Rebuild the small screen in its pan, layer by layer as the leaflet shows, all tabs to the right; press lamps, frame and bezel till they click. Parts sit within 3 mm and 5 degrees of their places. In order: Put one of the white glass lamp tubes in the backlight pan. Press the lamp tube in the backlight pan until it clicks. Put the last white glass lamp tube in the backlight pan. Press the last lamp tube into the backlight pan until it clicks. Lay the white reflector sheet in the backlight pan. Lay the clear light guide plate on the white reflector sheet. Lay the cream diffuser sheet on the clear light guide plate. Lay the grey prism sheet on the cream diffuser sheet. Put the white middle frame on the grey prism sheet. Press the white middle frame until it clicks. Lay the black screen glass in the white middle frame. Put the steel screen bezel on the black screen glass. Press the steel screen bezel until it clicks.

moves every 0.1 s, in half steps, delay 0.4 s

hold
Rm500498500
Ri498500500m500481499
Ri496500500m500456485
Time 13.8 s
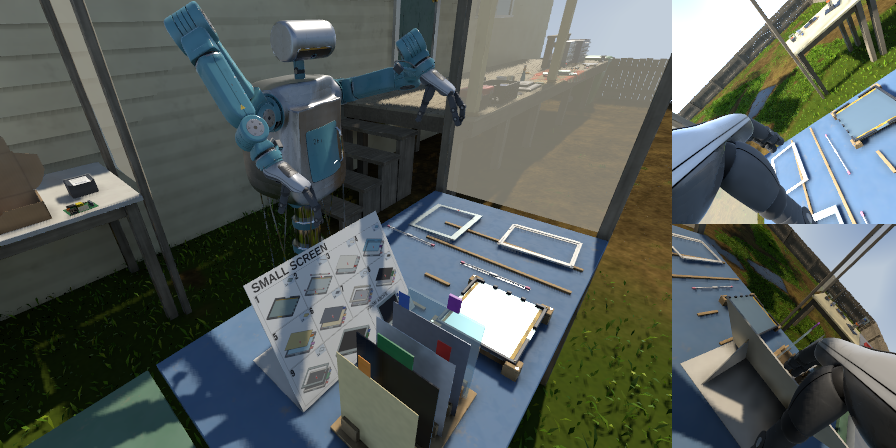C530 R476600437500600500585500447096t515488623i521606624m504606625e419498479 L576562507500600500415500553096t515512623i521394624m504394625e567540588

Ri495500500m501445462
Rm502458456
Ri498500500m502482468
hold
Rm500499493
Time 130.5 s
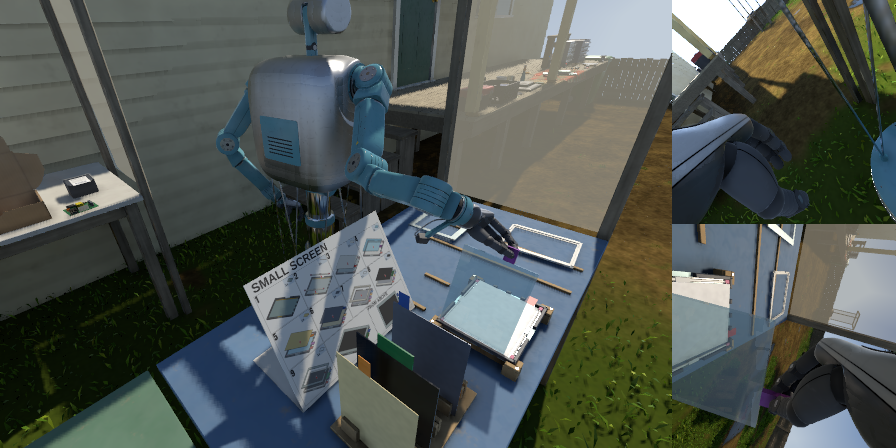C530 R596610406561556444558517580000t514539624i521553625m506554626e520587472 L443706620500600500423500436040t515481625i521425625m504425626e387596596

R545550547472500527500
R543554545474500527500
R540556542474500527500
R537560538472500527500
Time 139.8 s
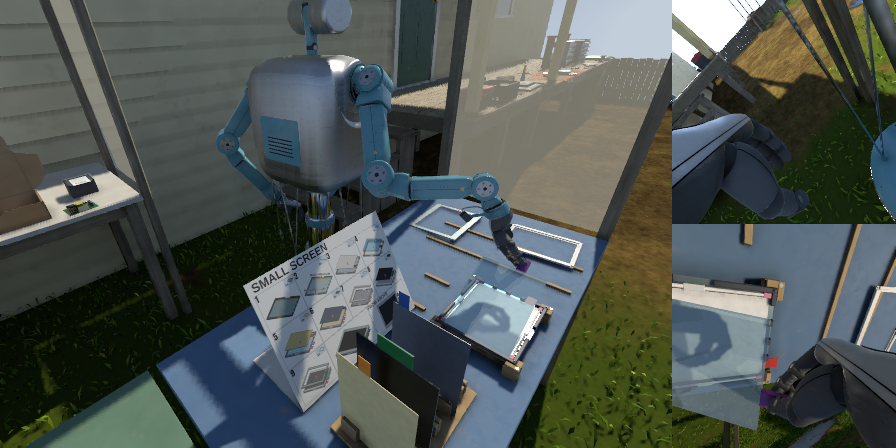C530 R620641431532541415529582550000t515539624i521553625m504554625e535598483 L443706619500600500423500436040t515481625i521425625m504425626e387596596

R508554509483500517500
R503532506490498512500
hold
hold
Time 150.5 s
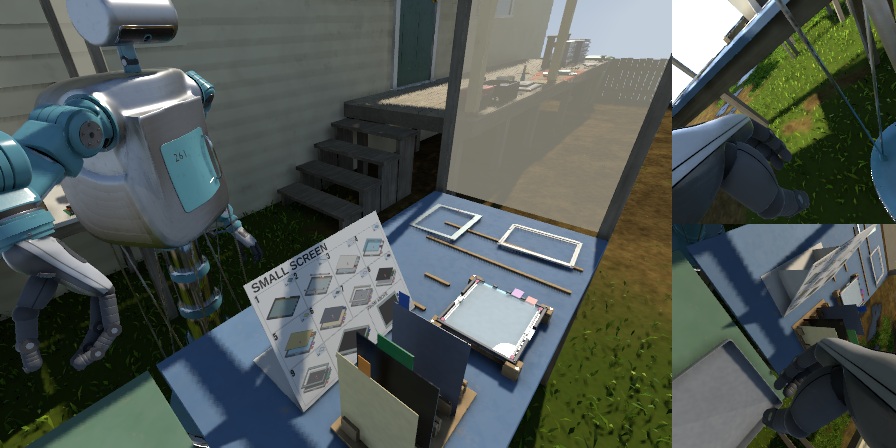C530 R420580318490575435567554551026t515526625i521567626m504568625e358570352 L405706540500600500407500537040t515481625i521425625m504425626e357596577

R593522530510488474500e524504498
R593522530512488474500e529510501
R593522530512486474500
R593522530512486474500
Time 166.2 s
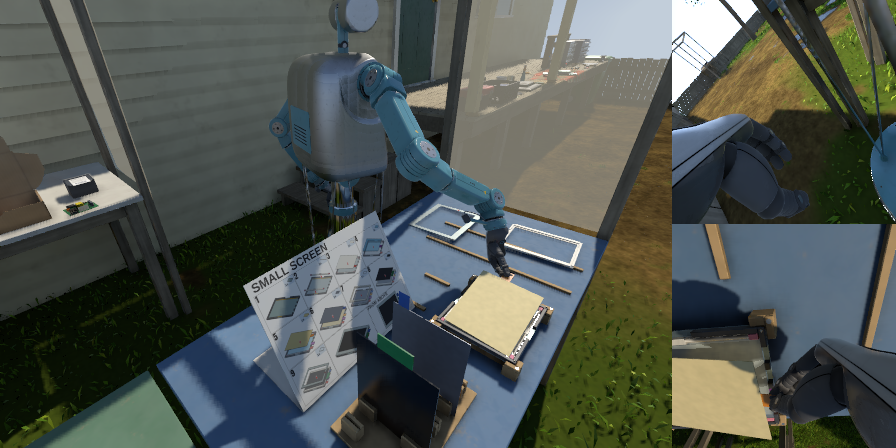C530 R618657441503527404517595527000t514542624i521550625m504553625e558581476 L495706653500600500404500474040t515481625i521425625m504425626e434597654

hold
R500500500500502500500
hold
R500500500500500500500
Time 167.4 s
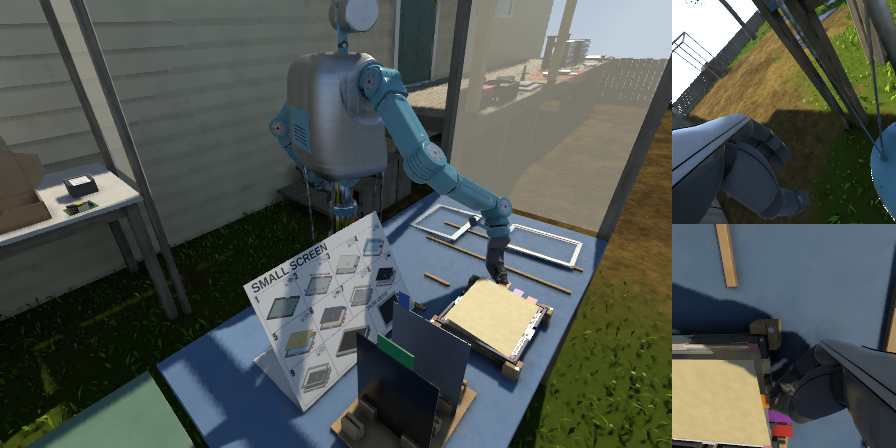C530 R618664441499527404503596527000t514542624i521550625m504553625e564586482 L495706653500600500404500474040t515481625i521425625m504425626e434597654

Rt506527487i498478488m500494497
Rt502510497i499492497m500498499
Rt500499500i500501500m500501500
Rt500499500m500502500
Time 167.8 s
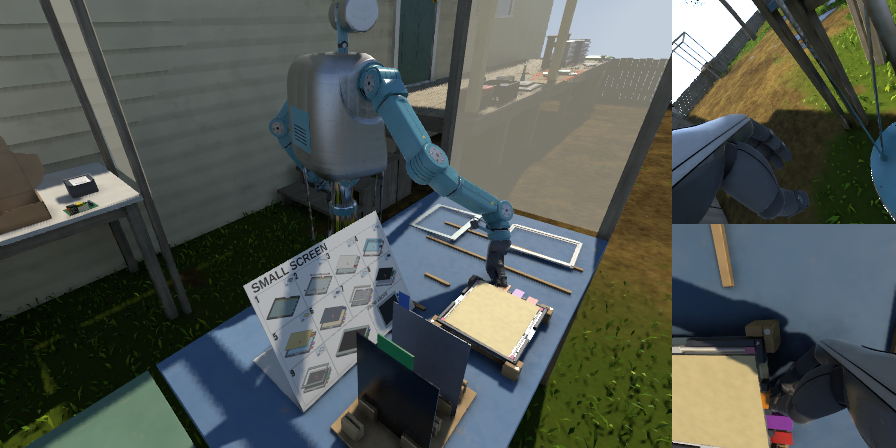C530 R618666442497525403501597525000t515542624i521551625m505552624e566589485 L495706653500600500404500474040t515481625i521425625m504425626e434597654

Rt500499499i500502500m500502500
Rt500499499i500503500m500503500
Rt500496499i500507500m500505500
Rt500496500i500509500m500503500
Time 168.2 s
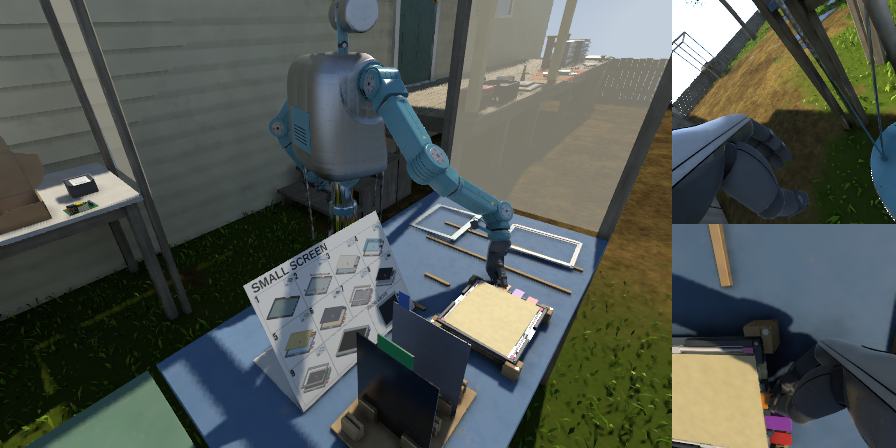C530 R618666442497524403501597524000t515540625i521551625m504553625e566589486 L495706653500600500404500474040t515481625i521425625m504425626e434597654

Rt500496501i500510501m500502501
Rt500499501i501508502
R502500500i501501501m500501501
R512500510i500498500m500501500
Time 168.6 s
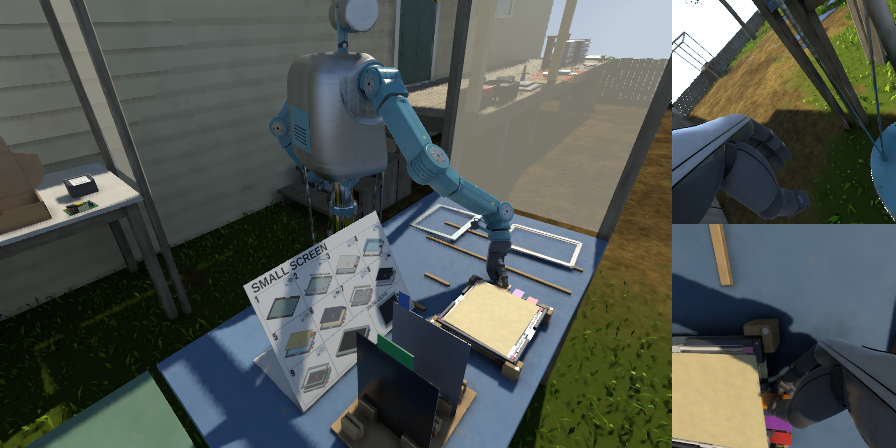C530 R618666441497524403501597524004t515537624i520553624m504557624e566589486 L495706653500600500404500474040t515481625i521425625m504425626e434597654

R520500521i500497500
R523494524
R522484522i500499500
R517456517
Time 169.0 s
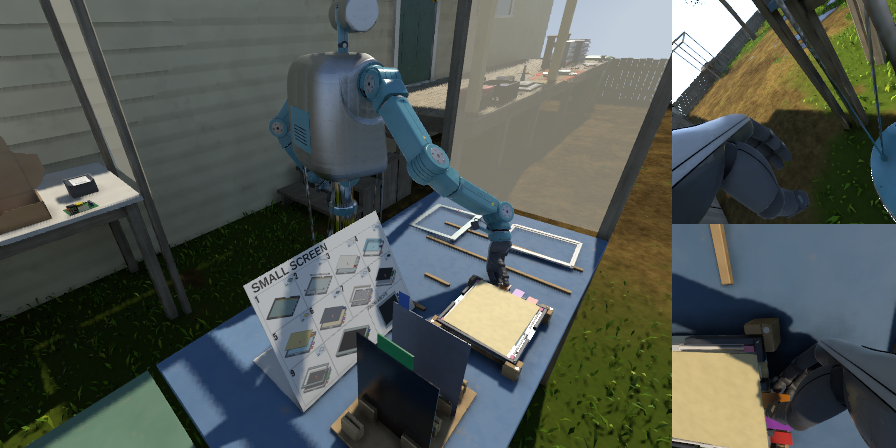C530 R619666441497524403501597524011t515534625i521562626m504558625e567589486 L495706653500600500404500474040t515481625i521425625m504425626e434597654

R512430512
R508424509
R507436507
R505462503
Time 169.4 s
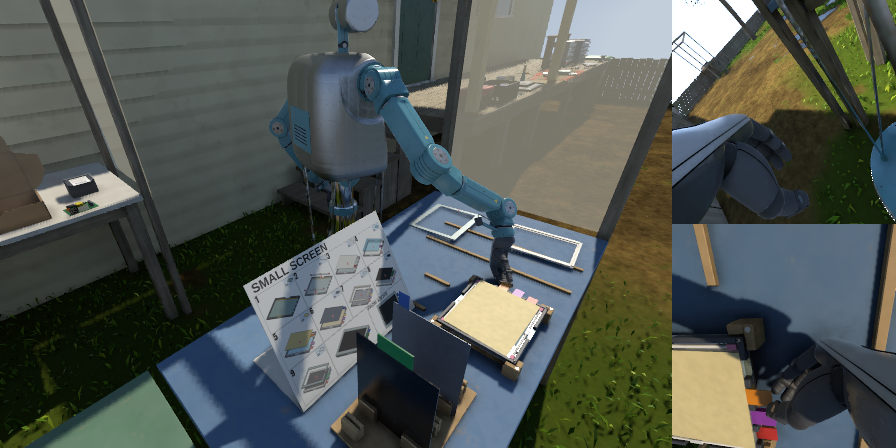C530 R623664446497524403500597524010t515535625i521559626m504559625e569588486 L495706653500600500404500474040t515481625i521425625m504425626e434597654

hold
hold
hold
hold
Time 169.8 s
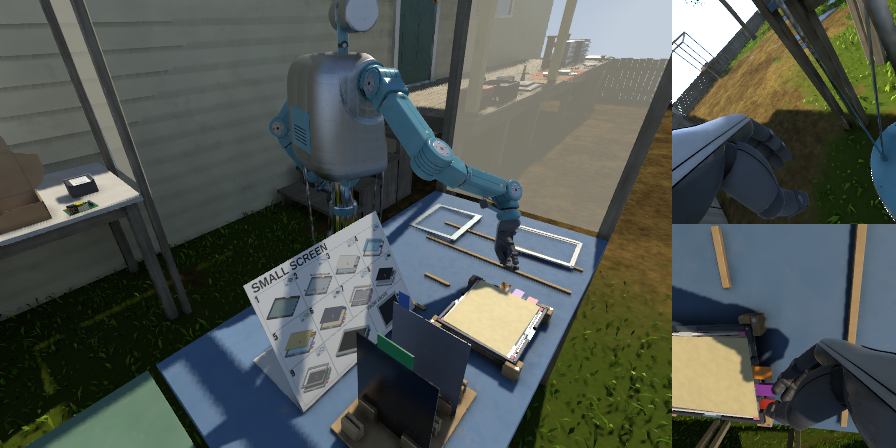C530 R625649448498524403501597524009t515535625i521559626m504559625e567582480 L495706653500600500404500474040t515481625i521425625m504425626e434597654

R498526500t500498500i500502500m500502500
R498550500500498500500t500495500i500505500m500505500
R496558501m500505500
R496554499500498500500
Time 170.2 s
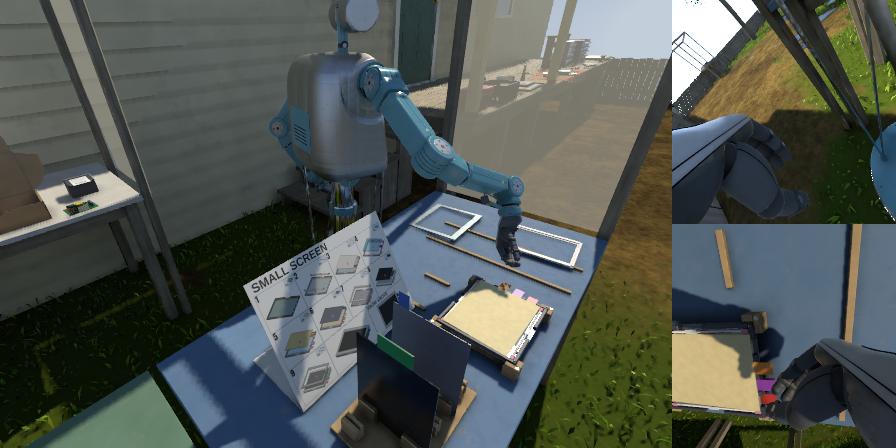C530 R625649448497524403501597524009t515535625i521559626m504559625e568582480 L495706653500600500404500474040t515481625i521425625m504425626e434597654

R493548497500498500500
R493540493
R490526490
R485516486
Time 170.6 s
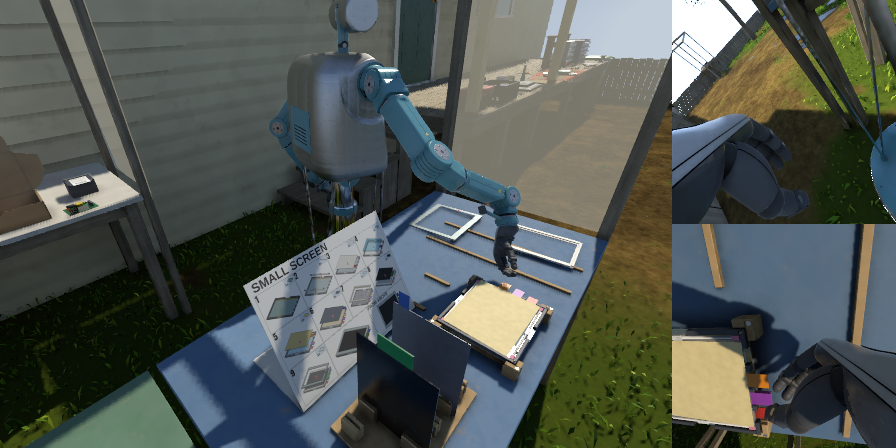C530 R624660448498524403500597524019t515530625i521564626m504564625e569587486 L495706653500600500404500474040t515481625i521425625m504425626e434597654

R483508483
R480506481
R480506479m500504501
R480504481t500505500i500496500m500499501
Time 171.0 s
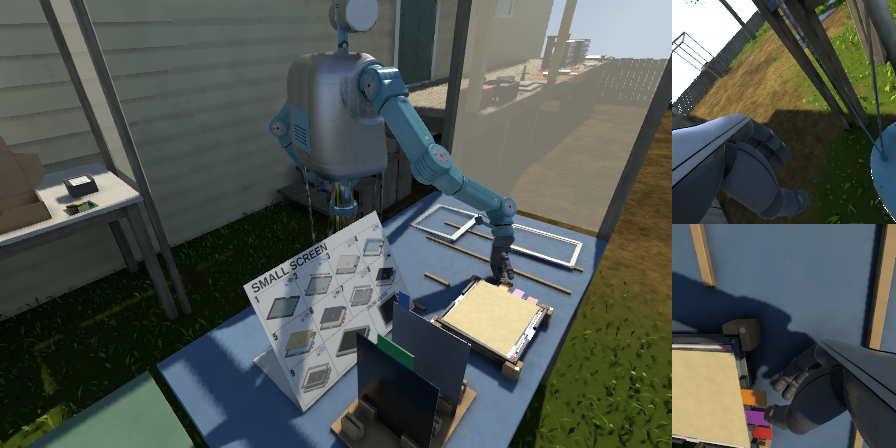C530 R623666446499524403500597524018t515530625i521564626m504562625e569590488 L495706653500600500404500474040t515481625i521425625m504425626e434597654

R485504486t500507500i500494500m500497501
R493504493i500494500m500496501
Rt500506500i500493500m500495500
Rt500506500i500494500m500494500
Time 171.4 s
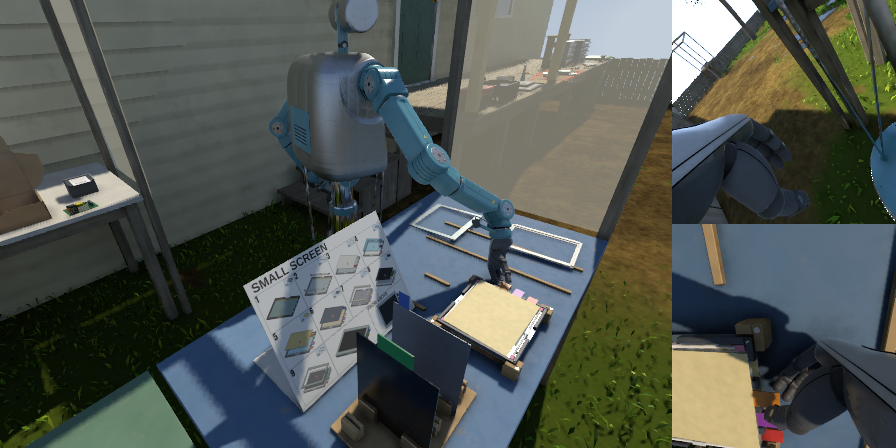C530 R619666443499525403501597525017t515531625i521563626m504561625e566588485 L495706653500600500404500474040t515481625i521425625m504425626e434597654

Rt500504500i500493500m500494500
Rt501505498i500496498m500499499
R498492500504498497500t502516493i499490495m500497497
R496484501505496495500t504529486i498482491m501493495
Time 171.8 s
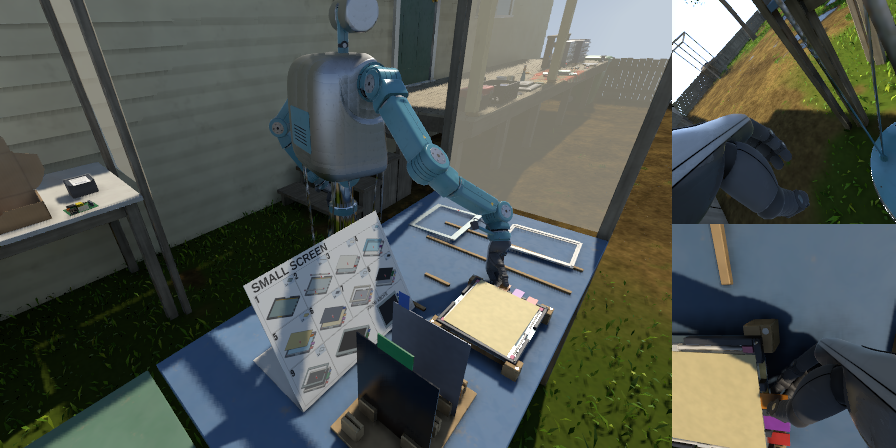C530 R618666442499524403500597524003t515538625i521555626m504555626e566588485 L495706653500600500404500474040t515481625i521425625m504425626e434597654

R496480501507496493500t505535480i498478487m501489493
R496482501507498493500t504533482
R500488500i497478488m500488493
hold
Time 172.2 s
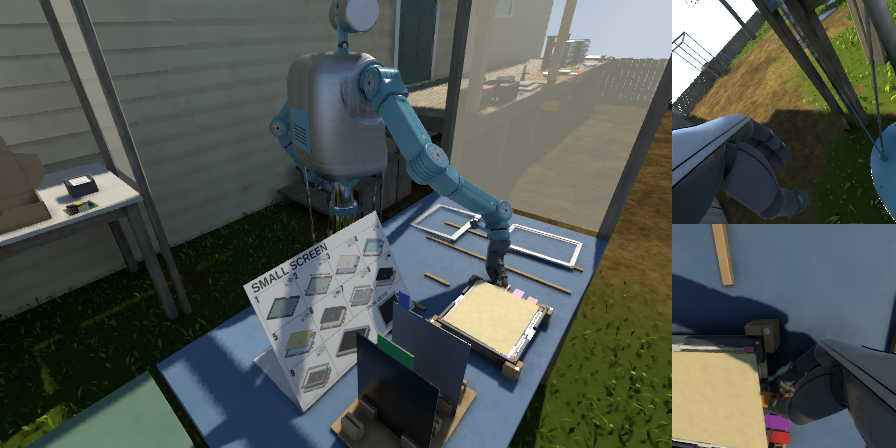C530 R618665442501526403502597526000t515542624i521552625m504553625e564587482 L495706653500600500404500474040t515481625i521425625m504425626e434597654

R502498500t505532482
hold
hold
R501502496
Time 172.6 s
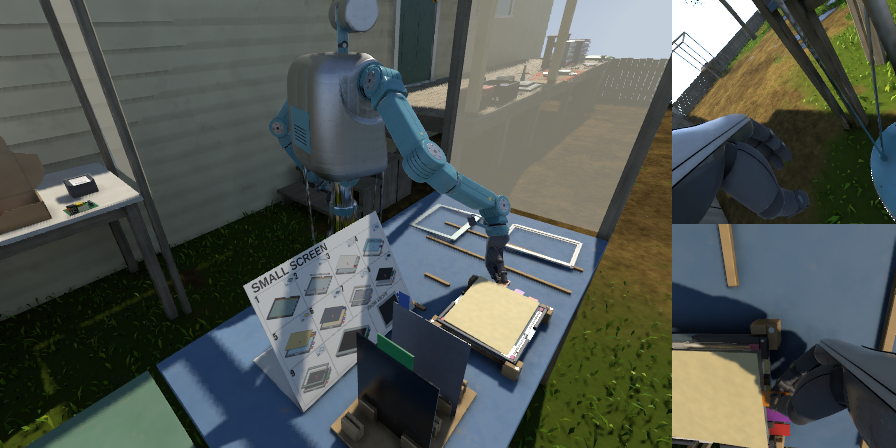C530 R618662442502529404504596529000t515543623i521552625m504553624e562584479 L495706653500600500404500474040t515481625i521425625m504425626e434597654

R503504493
R501508496498500500500
R500510498496500501500
R498512500494498501500
R498512500
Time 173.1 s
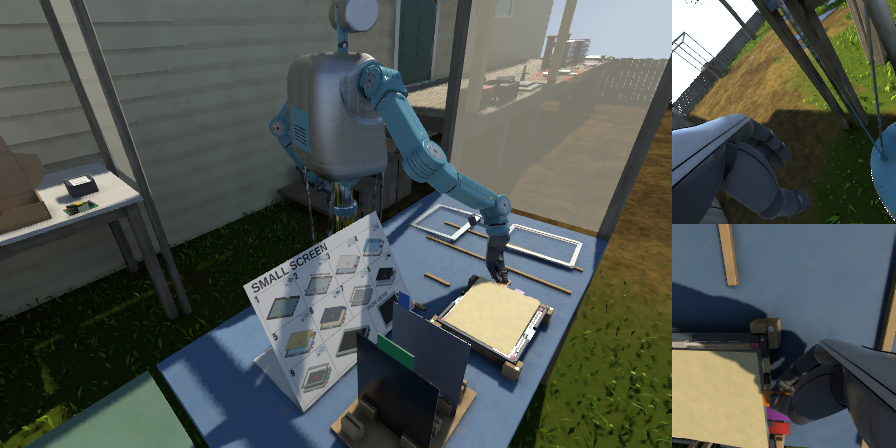C530 R618662441502529404504596529000t515543623i521552625m504553624e562584479 L495706653500600500404500474040t515481625i521425625m504425626e434597654

R498508500498500500500
hold
hold
hold
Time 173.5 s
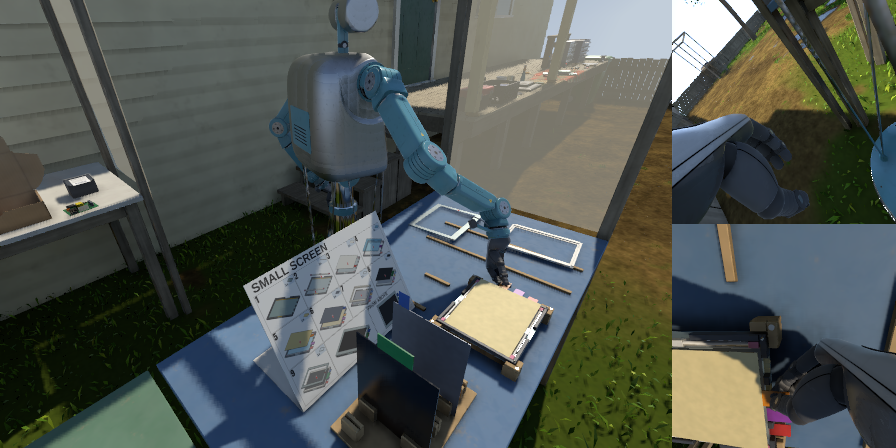C530 R618665441503526403504597526000t515543623i521552625m504553624e563586481 L495706653500600500404500474040t515481625i521425625m504425626e434597654

hold
R500500498
hold
R500500498
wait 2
R500502500498500502500
R500506500t504531483i498477487m501487493
R500508500498500502500
R500506500498502502500t503524488i498482491m502491495
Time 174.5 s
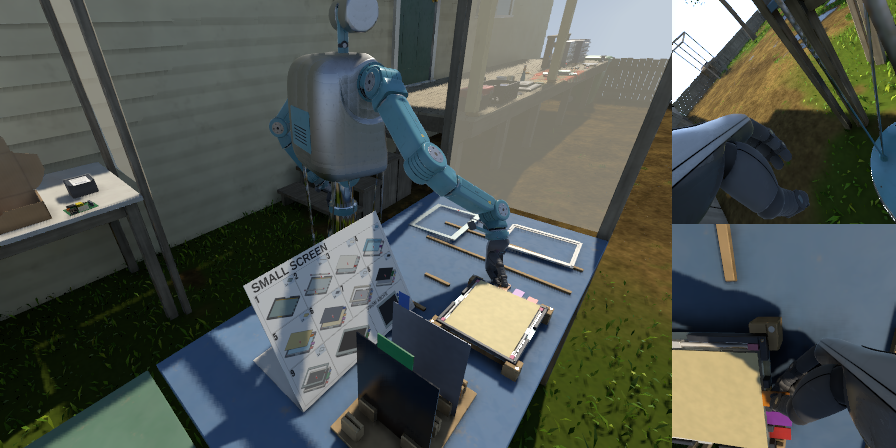C530 R618665441503525403504597525000t515543623i521552625m504553624e563586482 L495706653500600500404500474040t515481625i521425625m504425626e434597654

Rt501509497i500494498m503497498
R498504500t501500500i500501500m502501500
Rt500499500i499502500m500502500
Rt500500499i500503500m500503500
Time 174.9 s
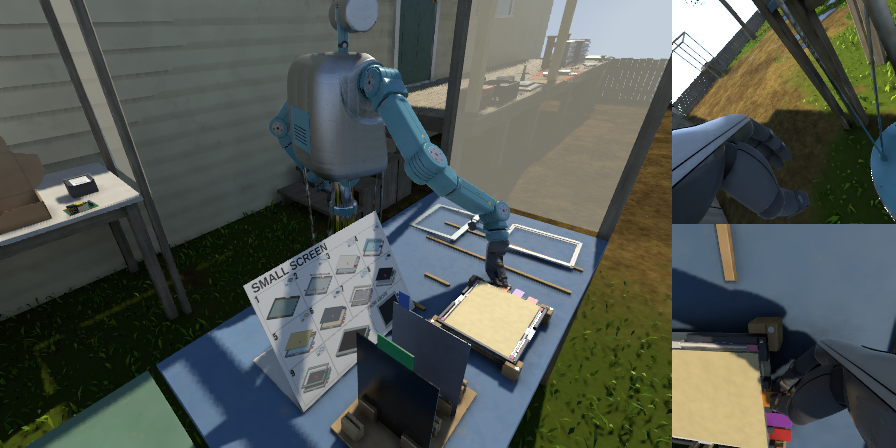C530 R618666441502524403502597524000t514542623i521551624m501552624e564588483 L495706653500600500404500474040t515481625i521425625m504425626e434597654

Rt500500499i500504500m500503500
Rt500499499i500505501
Ri500506501
R500502500i500506502
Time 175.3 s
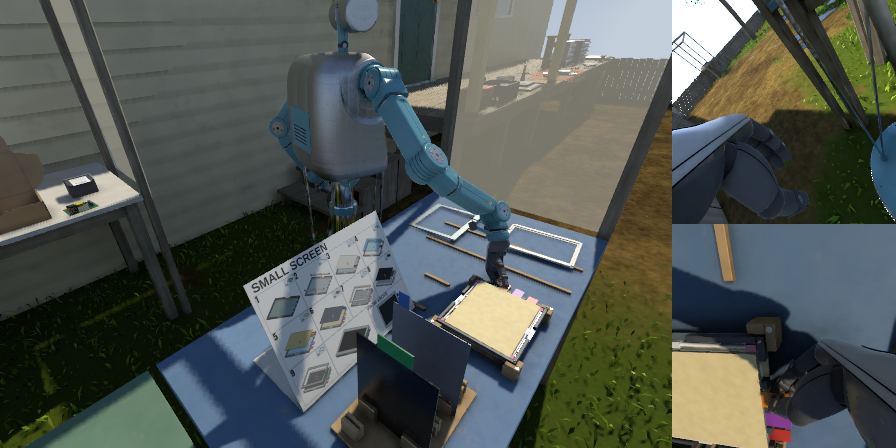C530 R618666441501524403502597524000t515539624i521552624m504554624e565588484 L495706653500600500404500474040t515481625i521425625m504425626e434597654

R508504511i500507502
R518502519i500507502
R524494522i500503500m500501500
R524484522t500499501i500499500
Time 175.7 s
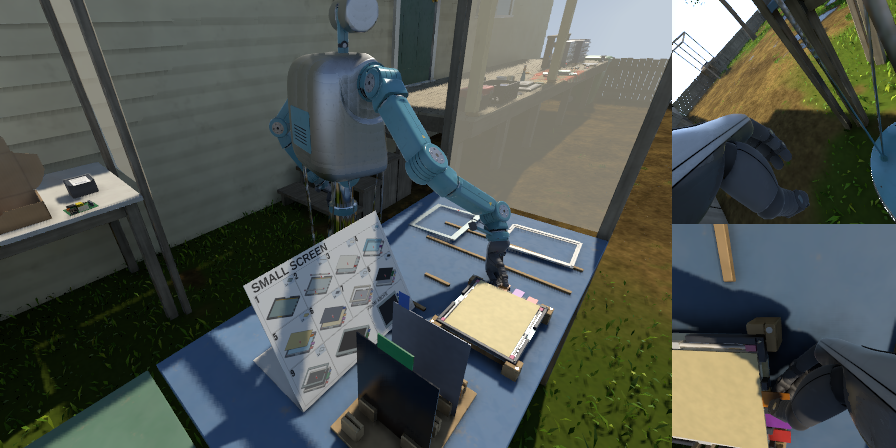C530 R618666441501524403502597524002t515538623i521553623m504557624e565588484 L495706653500600500404500474040t515481625i521425625m504425626e434597654

R518456519t500498501m500502501
R510430512i500499500
R508424509t500498501
R507436507498500500500
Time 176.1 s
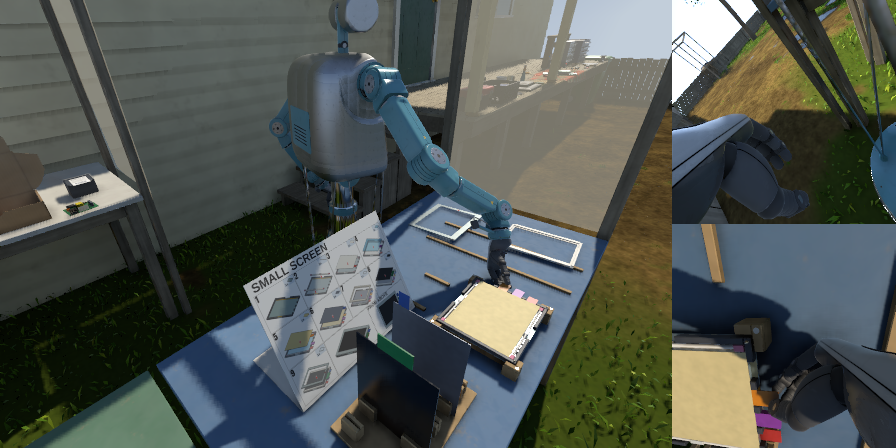C530 R622666445501524403502597524006t515538623i521559625m504557624e567589486 L495706653500600500404500474040t515481625i521425625m504425626e434597654

R505462503
hold
R500498500500500500500
hold
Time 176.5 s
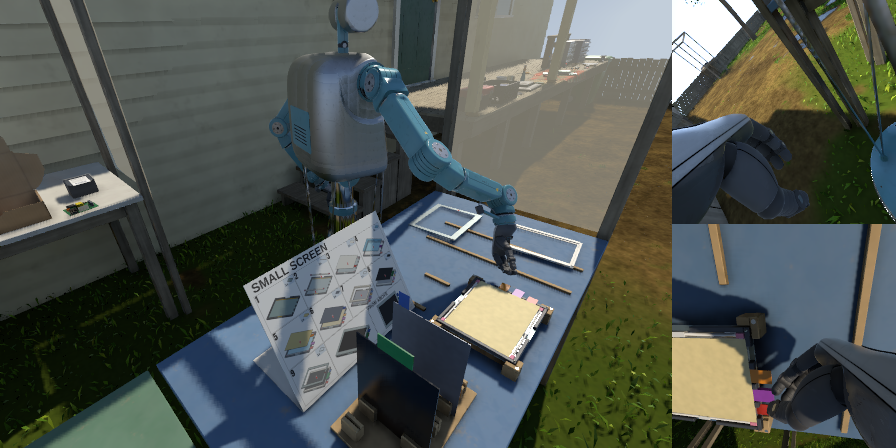C530 R624652448502524403502597524008t515535624i521558625m504558625e566581479 L495706653500600500404500474040t515481625i521425625m504425626e434597654

hold
R511488514509496496500t501498500i500503500m500503500
R520476531519492493500t501492500i500508500m500508500
R524466542527488491500t500492500i500509500m500508500
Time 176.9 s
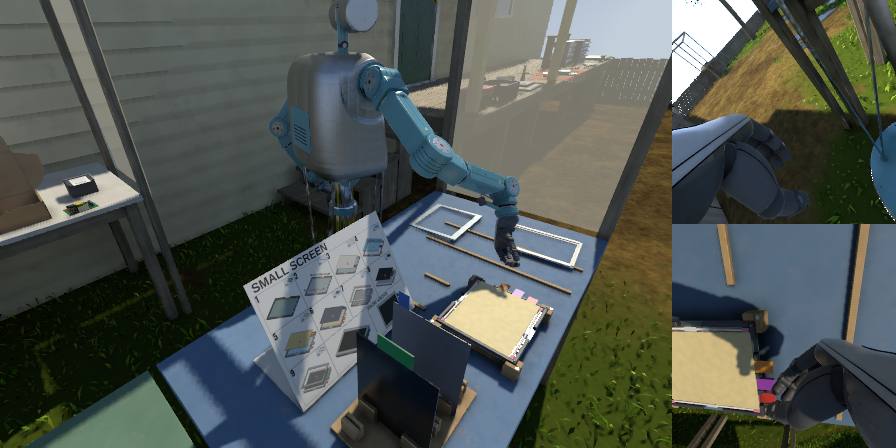C530 R625649448502523403502597523009t514535625i521558625m504558625e566580478 L495706653500600500404500474040t515481625i521425625m504425626e434597654

R527460550531486490500
R532458553532486488500t500497500e484476480
R534458553534486488500e483486487
R532458551534486488500
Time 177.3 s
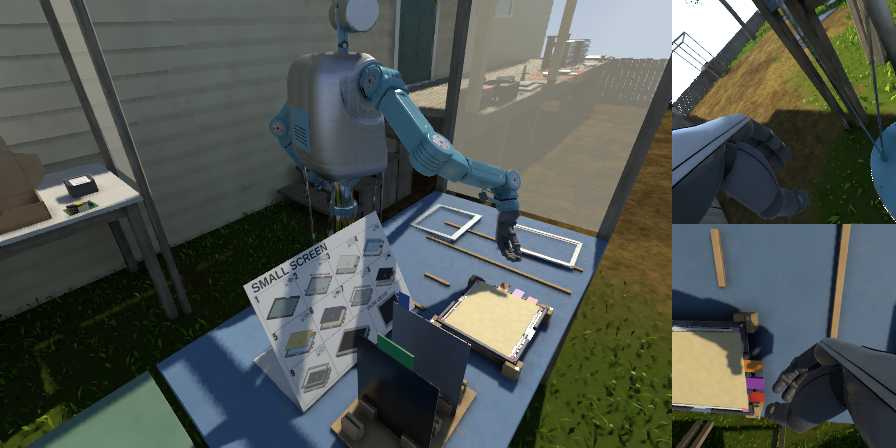C530 R628645454508535407504594535021t515529625i521565625m504565625e565576475 L495706653500600500404500474040t515481625i521425625m504425626e434597654

R532458551532486488500
R532460551532486488500
R532460551534486488500
R531460549534484488500
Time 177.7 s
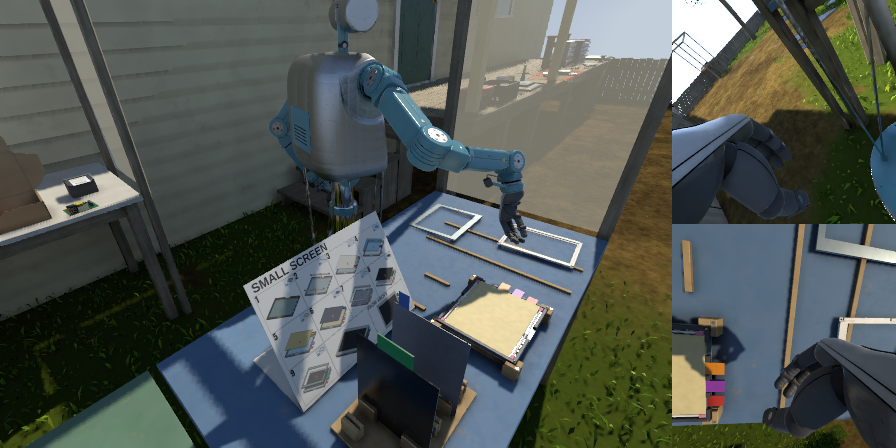C530 R636637466522555420507581558026t515527625i521568625m504567625e561572471 L495706653500600500404500474040t515481625i521425625m504425626e434596654

R531462549532484488500
R532462551532486488500
R532462551532486488500
R533462549534486488500
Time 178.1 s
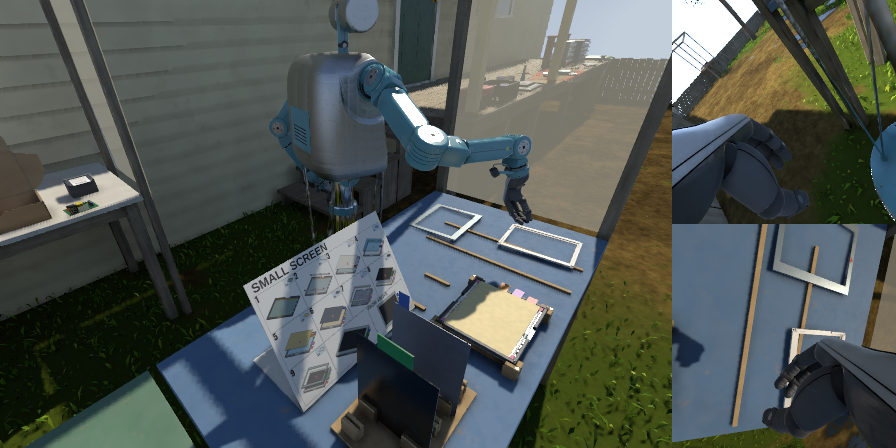C530 R643628478535571438506564577026t515526625i521568625m504567625e560572471 L495706653500600500404500474040t515481625i521425625m504425626e434597654

R533462549534486488500
R531462549532486488500
R531462549532484488500
R533464549534484488500
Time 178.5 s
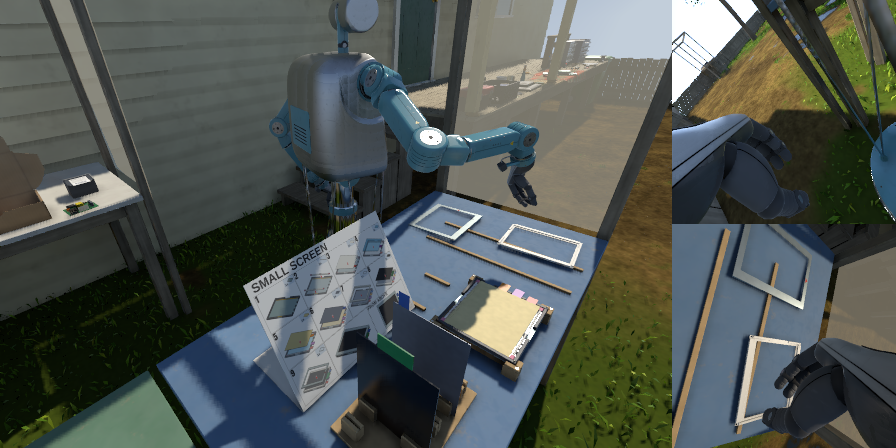C530 R650620489547579461502543590026t515526625i521568625m504567625e561574472 L495706653500600500404500474040t515481625i521425625m504425626e434597654

R534464551534486488500
R532464551532486488500
R531464549532486488500
R533466549534486488500
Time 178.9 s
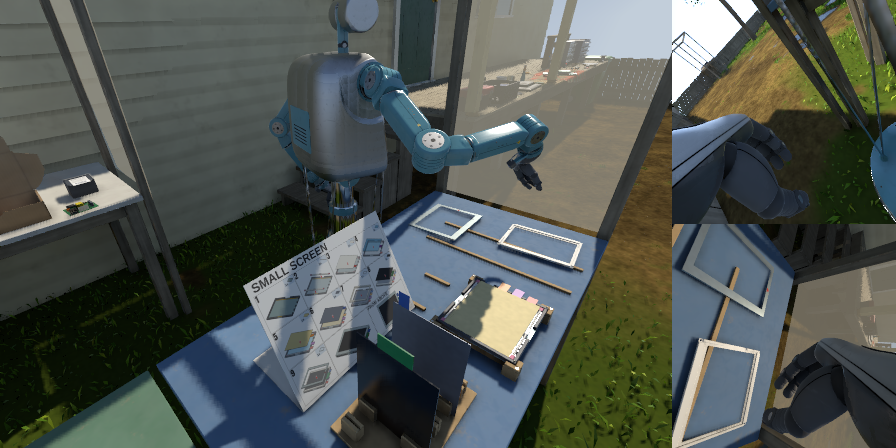C530 R657612501557581487494519598026t515526625i521568625m504567625e565576475 L495706653500600500404500474040t515481625i521425625m504425626e434597654

R533466549532486486500
R528470542526488489500
R520478533521490492500
R511488518513494496500
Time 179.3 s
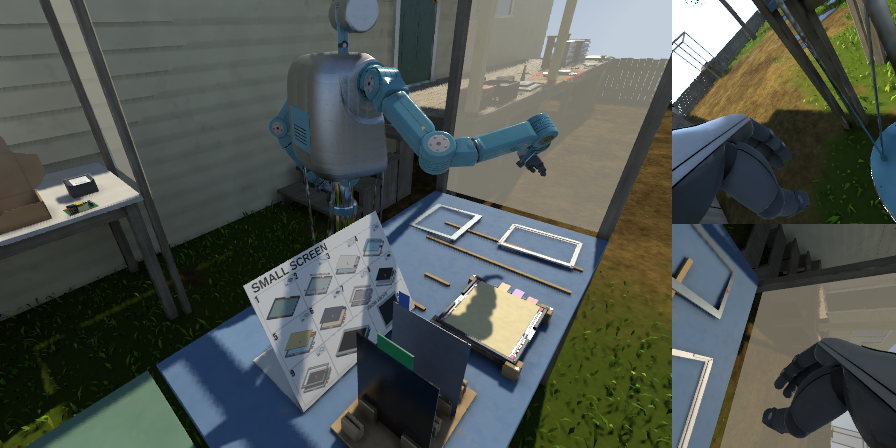C530 R665603514565575516483493598026t515526625i521568625m504567625e572579480 L495706653500600500404500474040t515481625i521425625m504425626e434597654

hold
hold
hold
hold
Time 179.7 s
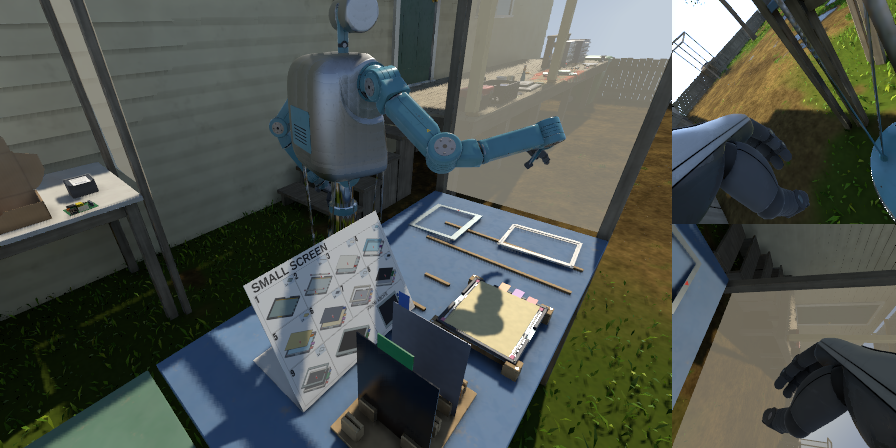C530 R669599521567568529477481595026t515526625i521568625m504567625e577581485 L495706653500600500404500474040t515481625i521425625m504425626e434597654

B499500499
B497498494
B494495485
B490492474
B486489464
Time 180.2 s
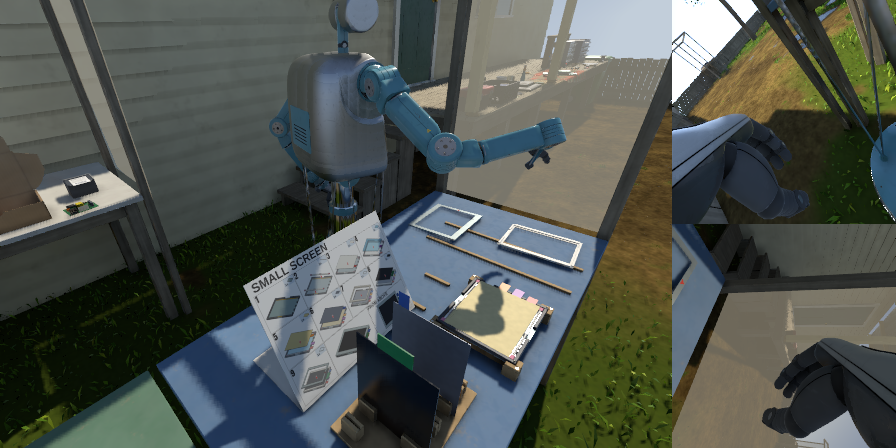C530 R669599521567568530477481595026t515526625i521568625m504567625e577581485 L495706653500600500404500474040t515481625i521425625m504425626e434597654

B482486455
B479484446
B476482439
B474480433
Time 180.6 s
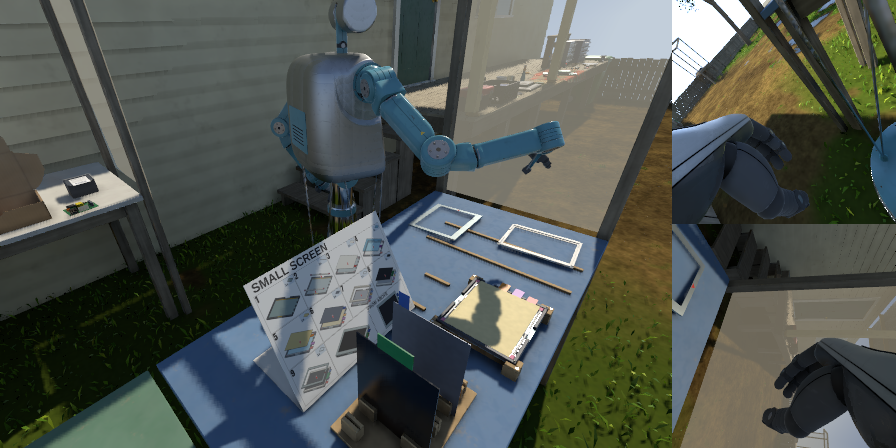C530 R662599503569568524484481597026t515526625i521568625m504567625e567581475 L498706649500600500402500481040t515481625i521425625m504425626e437597654

B472479428
B470479425
B470479424
B470478425
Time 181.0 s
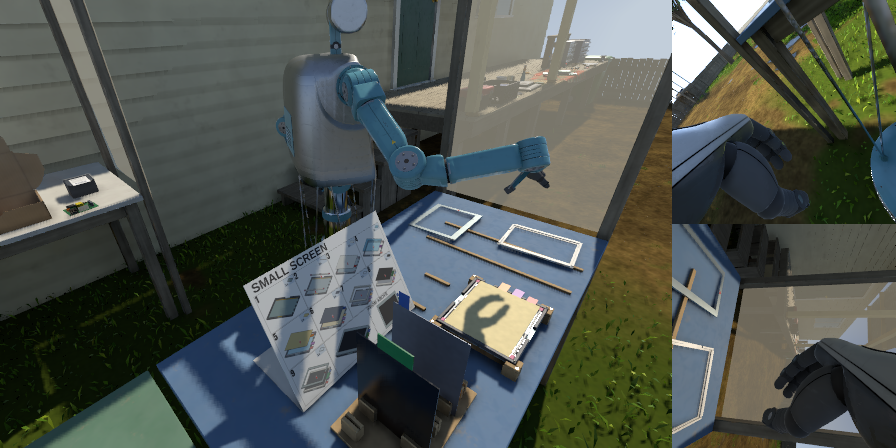C530 R637599464572568511503481598026t515526625i521568625m504567625e539581454 L503706637500600500400500500040t515481625i521425625m504425626e445597654

B470479426
B472480429
B474481434
B476482440
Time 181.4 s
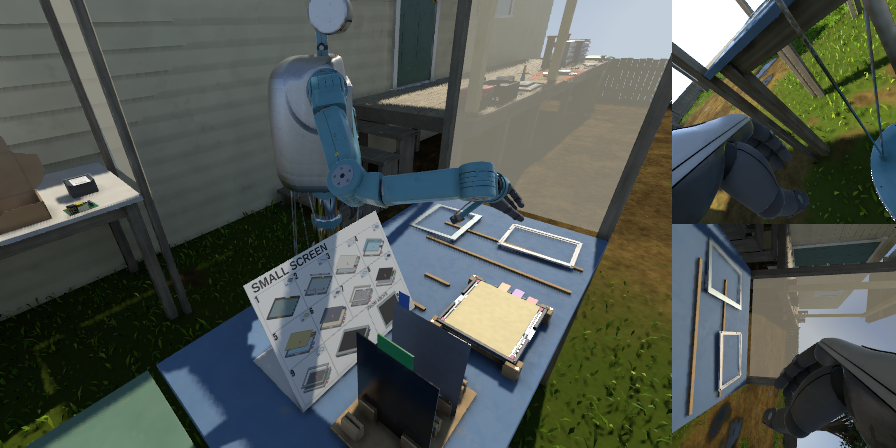C530 R596599421573568494526481595026t515526625i521568625m504567625e498581435 L507706621500600500403500523040t515481625i521425625m504425626e454597651

B479484447
B483487455
B487490465
B491492475
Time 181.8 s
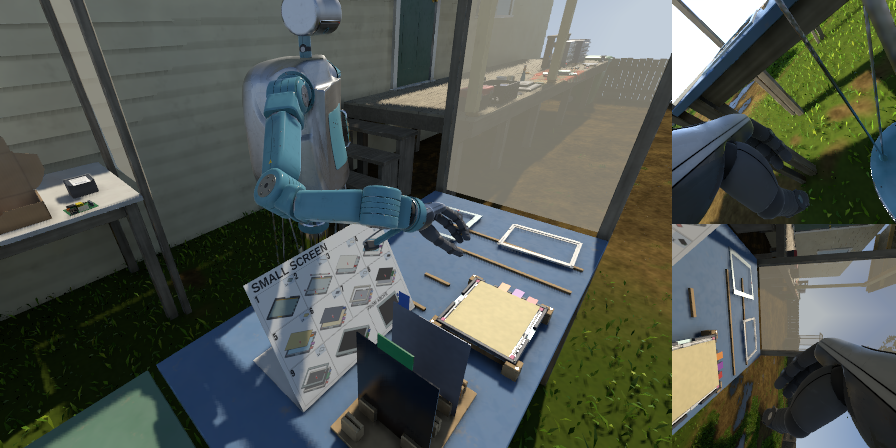C530 R553599392570568479545481587026t515526625i521568625m504567625e460581426 L507706607500600500410500543040t515481625i521425625m504425626e462597647

B494495485
hold
hold
hold
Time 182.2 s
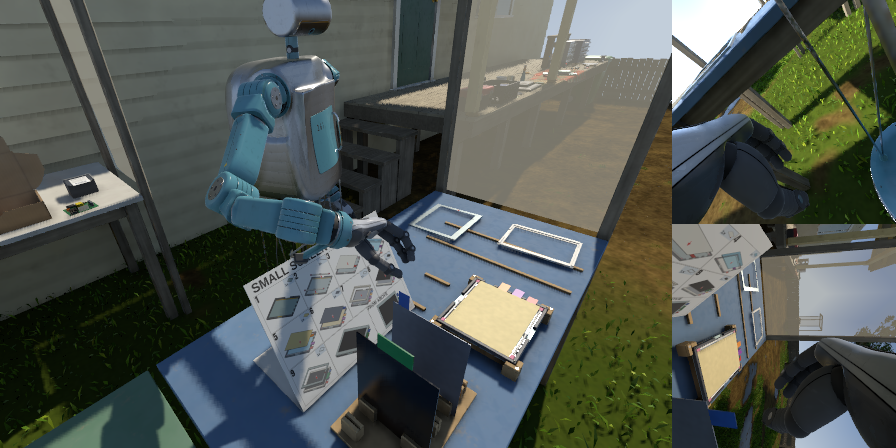C530 R526599381567568471554481582026t515526625i521568625m504567625e438581425 L506706599500600500415500553040t515481625i521425625m504425626e466597644

hold
hold
hold
hold
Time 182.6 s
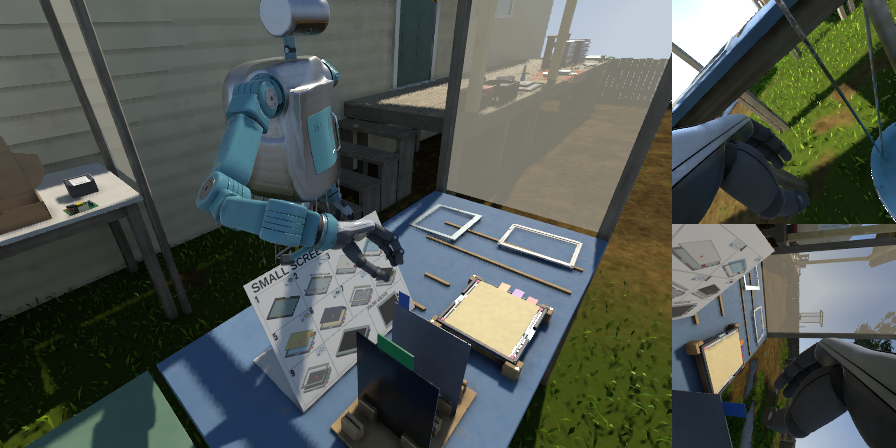C530 R525599380567568470555481581026t515526625i521568625m504567625e437581425 L506706599500600500416500554040t515481625i521425625m504425626e466597644

R513526496
R523550490
R524554488498500500500
R518544489
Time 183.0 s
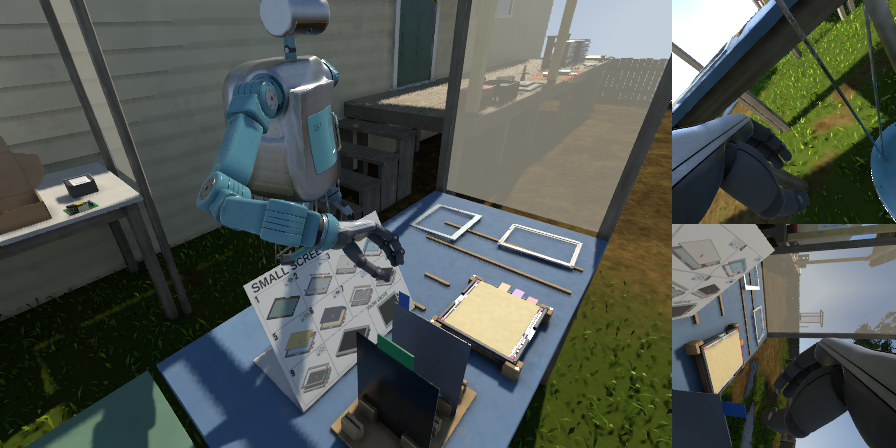C530 R524599380567568470555481581026t515526625i521568625m504567625e437581425 L506706598500600500416500554040t515481625i521425625m504425626e466597644

R514540489
R510536490
R507522493
hold
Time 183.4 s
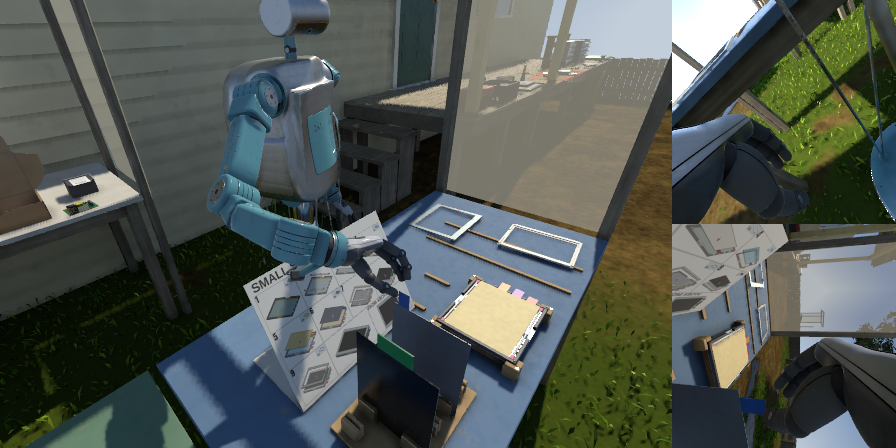C530 R529609378567568470555482581026t515526625i521568625m504567625e443583426 L506706598500600500416500554040t515481625i521425625m504425626e466597644

R500500500
Rt500504500i500498500m500497500
Rt500507500i500496500m500495500
hold
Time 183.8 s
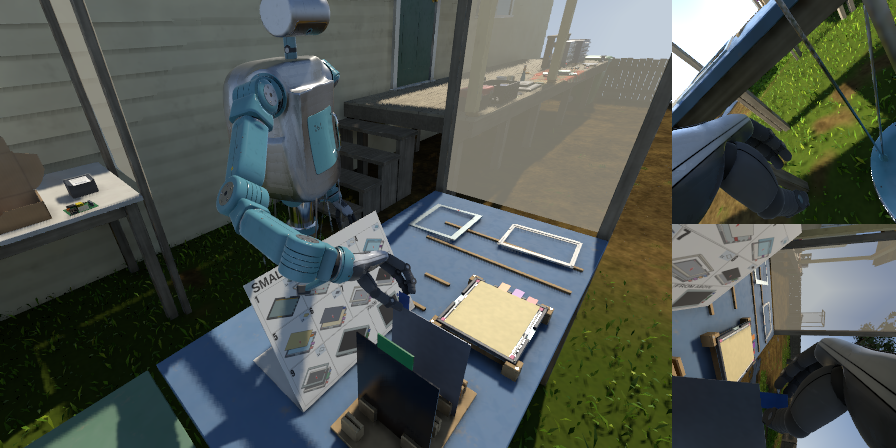C530 R531614376567568470555482581026t515526625i521568625m504567625e447584426 L506706598500600500416500554040t515481625i521425625m504425626e466597644

Rt500506500i500496500m500495500
Rt500505500i500496500m500495500
Rt500505500i500496500m500495500
Rt500505500i500496500m500495500
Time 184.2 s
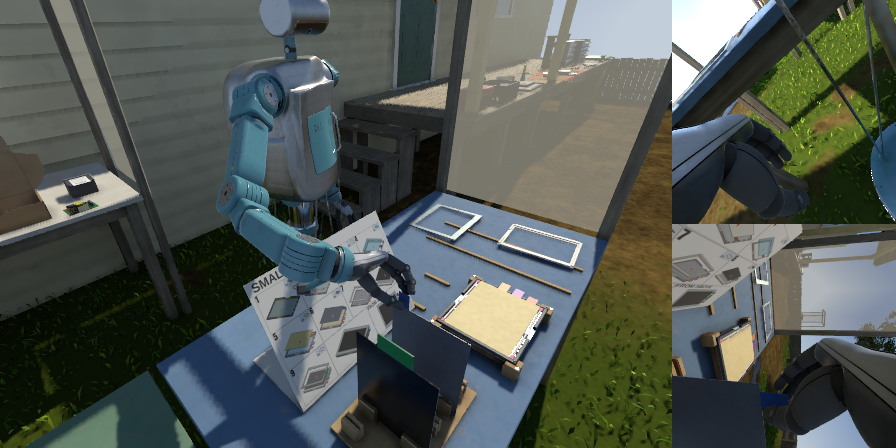C530 R530614376566568470555482581017t515532625i521564625m504563625e446584426 L506706598500600500416500554040t515481625i521425625m504425626e466597644

Rt500505500i500496500m500495500
Rt500505500i500496500m500495500
Rt500504500i500495500m500495500
Rt500501499i500495500m500499499
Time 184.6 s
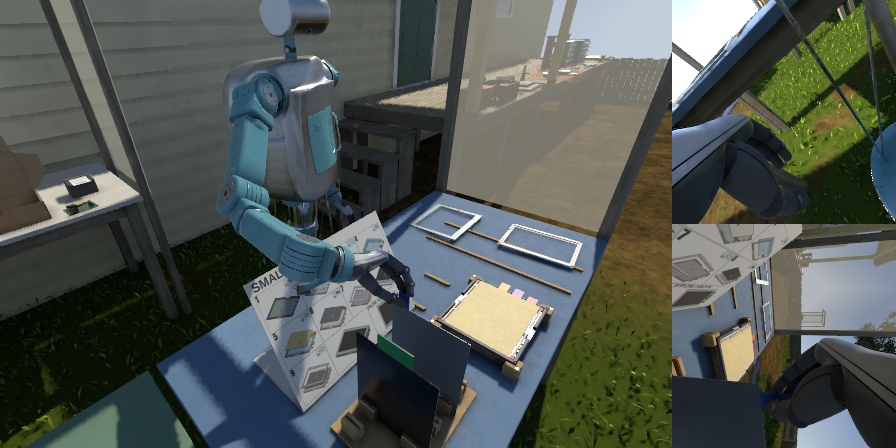C530 R530614376566568470555482581006t515538625i521560625m504557625e446584426 L506706598500600500416500554040t515481625i521425625m504425626e466597644

Rt500501499i500495500
Rt500508497i500497498m501496498
Rt502523491i499489495m501491497
Rt504535482i498481489m501487494
